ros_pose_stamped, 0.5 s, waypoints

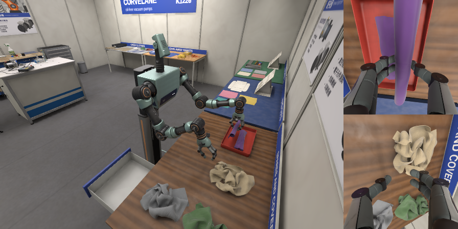R 573 -217 958, 40 1 -91, 91 1 40, 40, tips 0 -29 146, 12 28 147, -12 28 146. L 642 222 927, 8 0 -100, -100 0 -8, 25, tips 0 27 146, 12 -15 147, -12 -16 147. Base. Camera 754 -898 1716, -47 70 -55, 84 55 -2
right_pose: {position: {x: 0.5729, y: -0.2169, z: 0.9576}, orientation: {x: 0.689, y: 0.695, z: 0.148, w: 0.144}}
right_gripper: {position: 0.0398}
right_thumb: {thumb_x: 0.0000, thumb_y: -0.0290, thumb_z: 0.1455}
right_index: {index_x: 0.0115, index_y: 0.0278, index_z: 0.1467}
right_middle: {middle_x: -0.0115, middle_y: 0.0280, middle_z: 0.1463}
left_pose: {position: {x: 0.6421, y: 0.2224, z: 0.9273}, orientation: {x: -0.707, y: 0.706, z: -0.029, w: 0.030}}
left_gripper: {position: 0.0253}
left_thumb: {thumb_x: 0.0000, thumb_y: 0.0268, thumb_z: 0.1459}
left_index: {index_x: 0.0115, index_y: -0.0151, index_z: 0.1473}
left_middle: {middle_x: -0.0115, middle_y: -0.0160, middle_z: 0.1474}
base: {forward: 0.0000, left: 0.0000, turn_left: 0.000}

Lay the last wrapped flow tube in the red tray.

right_pose: {position: {x: 0.5731, y: -0.2166, z: 0.9575}, orientation: {x: 0.689, y: 0.695, z: 0.148, w: 0.144}}
right_gripper: {position: 0.0397}
right_thumb: {thumb_x: 0.0000, thumb_y: -0.0287, thumb_z: 0.1455}
right_index: {index_x: 0.0115, index_y: 0.0280, index_z: 0.1467}
right_middle: {middle_x: -0.0115, middle_y: 0.0281, middle_z: 0.1462}
left_pose: {position: {x: 0.6661, y: 0.2337, z: 0.8817}, orientation: {x: -0.709, y: 0.701, z: -0.056, w: 0.055}}
left_gripper: {position: 0.0108}
left_thumb: {thumb_x: 0.0000, thumb_y: 0.0108, thumb_z: 0.1409}
left_index: {index_x: 0.0115, index_y: -0.0026, index_z: 0.1427}
left_middle: {middle_x: -0.0115, middle_y: -0.0041, middle_z: 0.1432}
base: {forward: -0.0001, left: -0.0003, turn_left: 0.000}
